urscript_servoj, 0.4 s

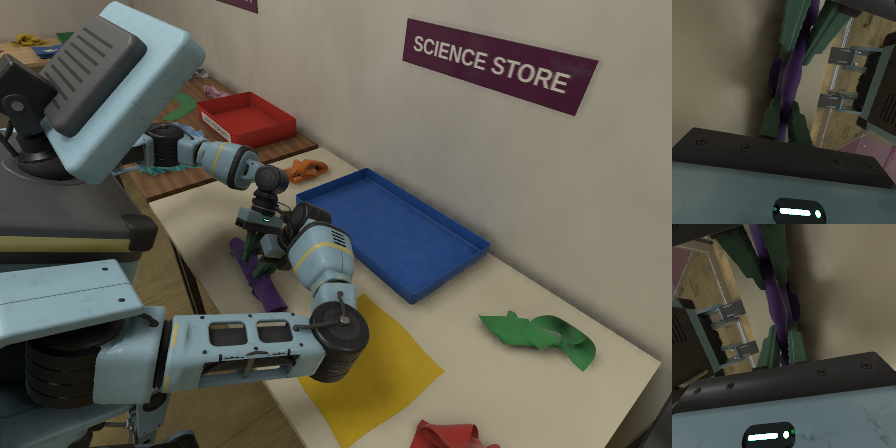R joints 99 28 -78 94 107 -84 -14, 427 -37 42, -46 39 -80, 83 -12 -54, 12. L joints 111 20 -94 82 119 -86 -34, 437 32 42, -56 -23 -80, -83 12 55, 12. Torso joints 360. Base. Camera 125 -643 714, 53 58 -62, 75 -66 2
servoj([1.7207, 0.4809, -1.3579, 1.6350, 1.8684, -1.4711, -0.2410]) # right
rq_move(228) # right
servoj([1.9335, 0.3469, -1.6378, 1.4368, 2.0794, -1.5059, -0.5864]) # left
rq_move(227) # left
set_torso([0.360])
set_base([0.000, 0.000, 0.0000])

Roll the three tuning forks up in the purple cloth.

servoj([1.6837, 0.4361, -1.3405, 1.4834, 1.9765, -1.5495, -0.3056]) # right
rq_move(237) # right
servoj([1.8931, 0.2716, -1.6333, 1.2527, 2.1614, -1.6336, -0.6377]) # left
rq_move(236) # left
